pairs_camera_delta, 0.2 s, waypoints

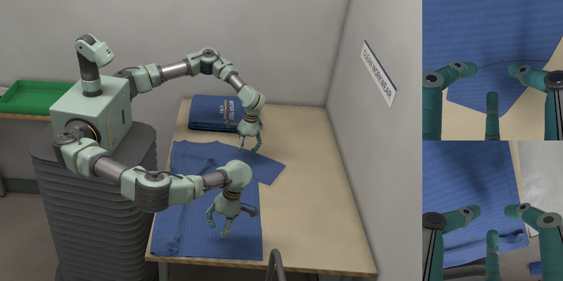R 33 293 1384, -20 81 55, -76 23 -61, 36, tips 0 -26 147, 23 13 146, -23 13 146. L 146 35 1756, -9 81 58, -41 -56 72, 46, tips 0 31 146, 27 -16 146, -27 -16 147. Base. Camera 1936, 4 -81 -58

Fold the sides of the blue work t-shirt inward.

R: position x=+31 y=+0 z=+1 rotation rx=+1.8 ry=-2.7 rz=-8.1 grip=-1 thumb thumb_x=+0 thumb_y=+0 thumb_z=+0 index index_x=+0 index_y=+0 index_z=+0 middle middle_x=+0 middle_y=+0 middle_z=+0 | L: position x=+40 y=+2 z=+0 rotation rx=+0.0 ry=+0.3 rz=+0.6 grip=-1 thumb thumb_x=+0 thumb_y=+0 thumb_z=+0 index index_x=+1 index_y=+0 index_z=+0 middle middle_x=+0 middle_y=+0 middle_z=+0 | base forward=+0 left=-1 turn_left=+0.0
